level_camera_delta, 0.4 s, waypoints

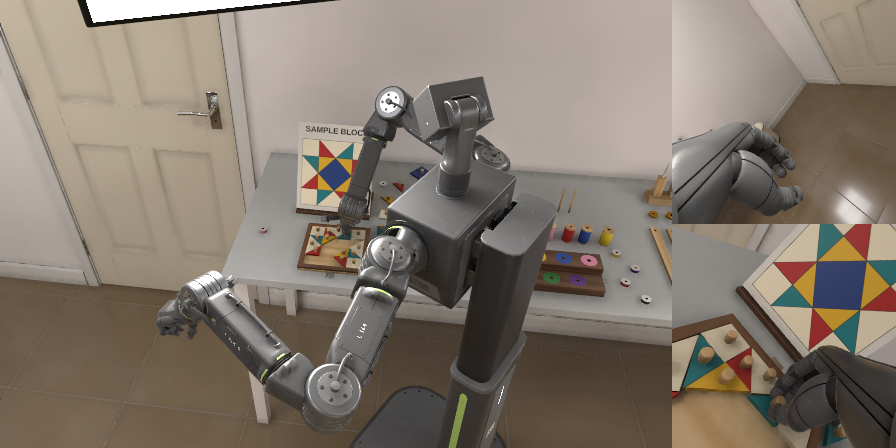R 21 1170 1335, 1 100 0, -4 0 100, 4, tips 12 31 105, 20 48 106, 5 48 106, -9 35 49, -18 34 45. L -325 953 775, 0 100 0, 89 1 -45, 17, tips 13 -25 104, 20 -54 105, 5 -54 105, -8 -33 56, -18 -33 50. Base. Camera 1200, -1 65 76, 100 1 0

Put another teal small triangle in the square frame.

R502501502500500500496t500507498i499494498m500497499r500500501l500500500 L500500500500500500500t500501500i500499500m500500500r500500500l500500500 B500500500
